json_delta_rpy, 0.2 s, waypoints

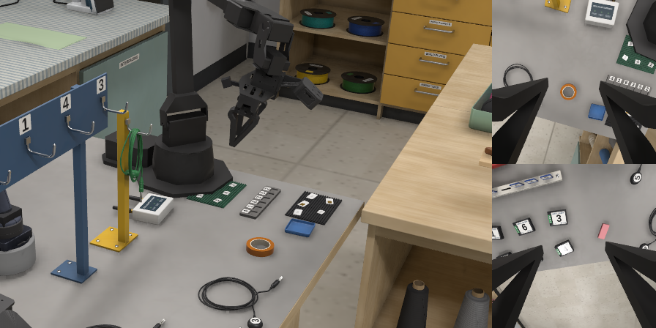R 396 -471 201, 1 -3 -100, 3 100 -3, 66. L 291 291 215, -23 -13 -96, -33 94 -4, 54. Camera 937 -894 782, -43 80 -42, 87 49 6

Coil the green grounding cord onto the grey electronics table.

{"right": {"rotation": {"roll": -0.1, "pitch": 0.0, "yaw": 0.0}}, "left": {"position": {"x": -18.3, "y": -13.5, "z": 6.5}, "rotation": {"roll": -1.6, "pitch": 7.9, "yaw": 9.6}, "grip": 0.78}}
